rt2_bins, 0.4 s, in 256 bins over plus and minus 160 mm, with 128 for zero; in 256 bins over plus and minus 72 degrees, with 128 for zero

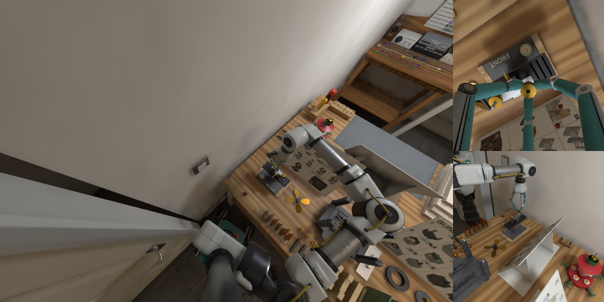R 530 -22 191, 1 0 -100, 96 27 1, 19, tips 0 -15 199, 13 8 199, -15 8 199. Base. Camera 87 29 1022, 39 26 -88, 54 -84 0

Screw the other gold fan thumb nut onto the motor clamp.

0 128 128 124 128 128 128 249 128 128 128 128 128 128 128 128 128 128 128 128
